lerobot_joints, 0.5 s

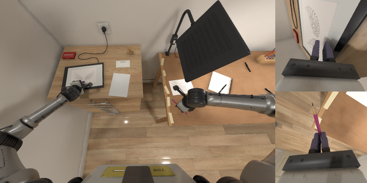R joints 91 63 -120 135 69 -69 36, 338 -271 206, 0 0 -100, 64 -77 0, 7. L joints 29 64 -57 101 13 -42 -20, 541 430 130, 75 10 -66, -65 -9 -75, 14. Torso joints 409. Base. Camera 216 -1 782, 36 0 -93, -1 -100 0
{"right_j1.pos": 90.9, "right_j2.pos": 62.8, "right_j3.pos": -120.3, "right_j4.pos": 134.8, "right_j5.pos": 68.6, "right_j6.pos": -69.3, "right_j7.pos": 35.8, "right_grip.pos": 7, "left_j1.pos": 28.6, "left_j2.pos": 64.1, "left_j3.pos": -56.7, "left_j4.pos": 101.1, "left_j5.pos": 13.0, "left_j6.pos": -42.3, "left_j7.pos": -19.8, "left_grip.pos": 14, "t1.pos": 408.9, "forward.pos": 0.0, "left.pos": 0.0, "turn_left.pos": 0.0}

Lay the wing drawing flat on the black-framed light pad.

{"right_j1.pos": 91.2, "right_j2.pos": 63.1, "right_j3.pos": -120.2, "right_j4.pos": 134.8, "right_j5.pos": 68.8, "right_j6.pos": -69.4, "right_j7.pos": 35.5, "right_grip.pos": 0, "left_j1.pos": 26.5, "left_j2.pos": 68.3, "left_j3.pos": -55.5, "left_j4.pos": 118.5, "left_j5.pos": 10.3, "left_j6.pos": -57.0, "left_j7.pos": -12.0, "left_grip.pos": 14, "t1.pos": 408.1, "forward.pos": 0.0, "left.pos": 0.0, "turn_left.pos": 0.0}
